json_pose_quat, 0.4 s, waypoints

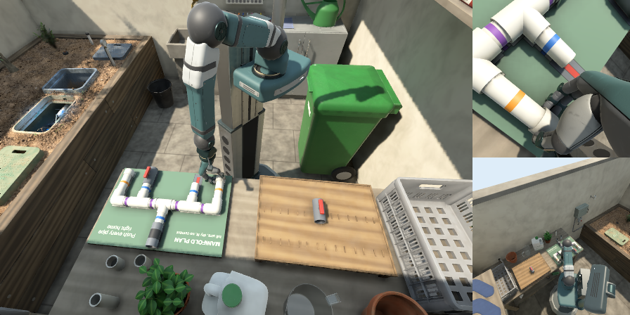R 147 -371 929, 45 40 -80, -60 -53 -60, 35, tips 15 22 124, 24 71 125, 7 71 125. Base. Camera 584 -638 1732, -46 40 -79, 67 74 -2
{"arm": {"position": [0.147, -0.371, 0.929], "rotation": [0.288, -0.864, 0.392, -0.131], "gripper": 0.035, "thumb": [0.015, 0.022, 0.124], "index": [0.024, 0.071, 0.125], "middle": [0.007, 0.071, 0.125]}, "base": [0.000, 0.000, 0.000]}

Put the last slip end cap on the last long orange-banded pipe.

{"arm": {"position": [0.147, -0.373, 0.929], "rotation": [0.288, -0.862, 0.395, -0.132], "gripper": 0.020, "thumb": [0.016, 0.035, 0.121], "index": [0.023, 0.065, 0.124], "middle": [0.006, 0.065, 0.123]}}
